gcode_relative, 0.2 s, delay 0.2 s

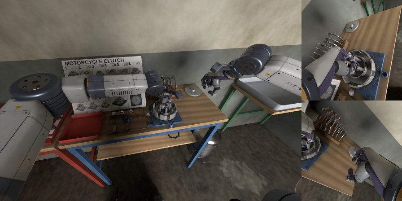R 510 -371 993, 0 0 -100, 100 0 0, 15, tips 17 26 106, 18 68 108, 6 43 74, -9 40 66, -21 39 59. L 535 -166 903, 0 0 -100, -73 68 0, 1, tips 8 -34 125, 27 -57 126, 7 -44 70, -10 -41 61, -22 -41 56. Base. Camera 133 -14 1307, 74 -13 -65, -18 -98 0

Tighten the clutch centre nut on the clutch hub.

T2 G91 G1 X0.0 Y0.0 Z0.0 A0.0 B0.0 C0.0 S7.9
T2 M100 (thumb) 6.3 5.2 0.2
T2 M100 (index) -6.7 -4.8 0.6
